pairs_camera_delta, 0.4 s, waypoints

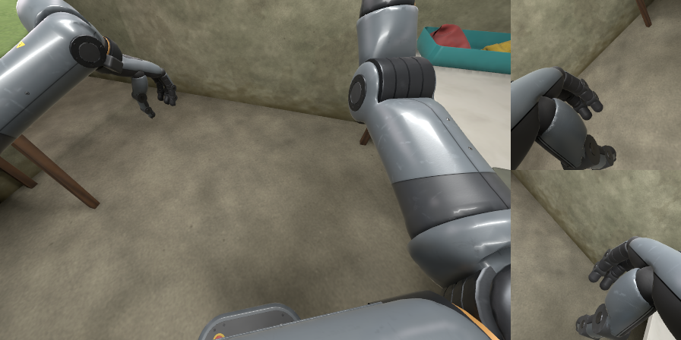R 236 -413 454, 0 64 77, 2 -77 64, 46, tips 16 15 124, 26 78 125, 6 78 125, -13 40 67. L -242 -164 517, 1 64 77, -47 68 -57, 47, tips 17 -15 123, 26 -78 124, 6 -78 125, -15 -79 121. Base. Head -10 50. Camera 1229, 0 -64 -77

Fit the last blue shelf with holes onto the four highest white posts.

R: position x=+0 y=+1 z=+0 rotation rx=+0.0 ry=+0.6 rz=+0.2 grip=+1 thumb thumb_x=+0 thumb_y=+0 thumb_z=+0 index index_x=+0 index_y=+0 index_z=+1 middle middle_x=+0 middle_y=+0 middle_z=+0 ring ring_x=+0 ring_y=+0 ring_z=+0 | L: position x=+0 y=+0 z=-1 rotation rx=+0.1 ry=+0.3 rz=+0.4 thumb thumb_x=+0 thumb_y=+1 thumb_z=+0 index index_x=+0 index_y=+0 index_z=+0 middle middle_x=+0 middle_y=+0 middle_z=+0 ring ring_x=+0 ring_y=+0 ring_z=+0 | base forward=-50 left=+0 turn_left=-1.0
